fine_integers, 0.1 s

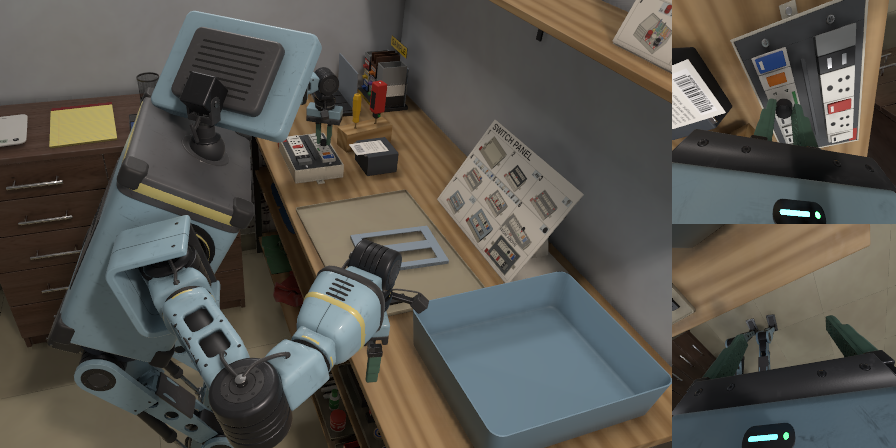R 401 -335 193, 0 0 -100, 0 -100 0, 110. L 439 673 95, 0 1 -100, -94 34 1, 22. Base. Camera 216 -1066 1027, 13 80 -59, 99 -13 4
40076,-33462,19332,-31385,23,56,11000,43925,67315,9492,-18009,25720,137,2238,0,0,0

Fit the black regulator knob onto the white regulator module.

40069,-33461,19306,-31384,22,57,11000,44009,67261,9192,-18006,25723,134,0,-3,3,0
